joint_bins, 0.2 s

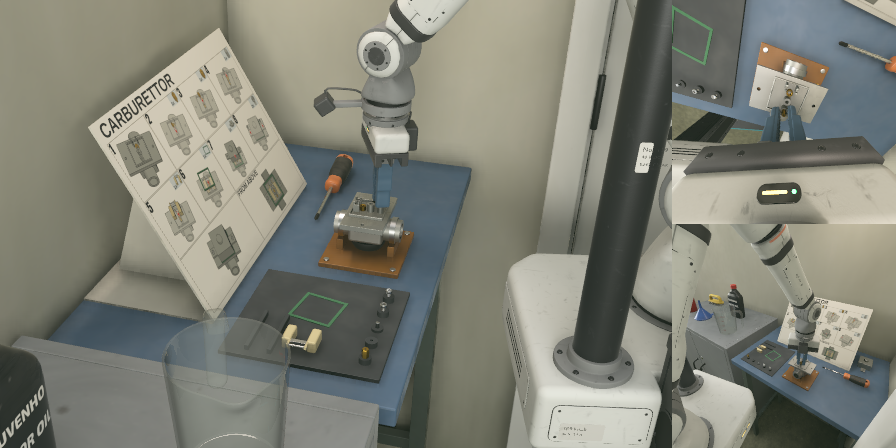R joints -62 21 121 0 38 142, 264 390 92, 0 0 -100, 98 18 0, 11. Torso joints 520. Base. Camera -892 428 699, 87 2 -49, 3 -100 2

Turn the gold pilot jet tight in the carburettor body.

128 128 128 128 128 133 48 128 128 128 128
